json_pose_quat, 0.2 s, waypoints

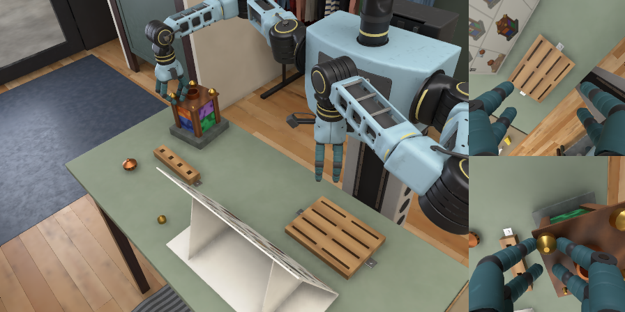R 278 -550 165, 0 2 -100, -99 17 0, 20, tips 19 -18 131, 19 18 131, -19 14 130, -19 -13 130. L 252 51 251, 0 0 -100, -78 -63 0, 79, tips 19 48 131, 19 -48 131, -19 -48 131, -19 48 131. Base. Camera 802 453 895, -43 -60 -67, -75 65 -10
{"right": {"position": [0.278, -0.550, 0.165], "rotation": [0.006, -0.645, 0.765, 0.007], "gripper": 0.020, "thumb": [0.019, -0.018, 0.131], "index": [0.019, 0.018, 0.131], "middle": [-0.019, 0.014, 0.130], "ring": [-0.019, -0.013, 0.130]}, "left": {"position": [0.252, 0.051, 0.251], "rotation": [0.000, -0.902, 0.433, 0.002], "gripper": 0.079, "thumb": [0.019, 0.048, 0.131], "index": [0.019, -0.048, 0.131], "middle": [-0.019, -0.048, 0.131], "ring": [-0.019, 0.048, 0.131]}, "base": [0.000, 0.000, 0.000]}

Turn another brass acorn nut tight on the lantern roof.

{"right": {"position": [0.280, -0.551, 0.165], "rotation": [0.007, -0.598, 0.801, 0.007], "gripper": 0.003, "thumb": [0.019, -0.005, 0.125], "index": [0.019, -0.005, 0.122], "middle": [-0.019, -0.003, 0.122], "ring": [-0.019, 0.004, 0.122]}, "left": {"gripper": 0.080, "middle": [-0.019, -0.049, 0.131], "ring": [-0.019, 0.049, 0.131]}}
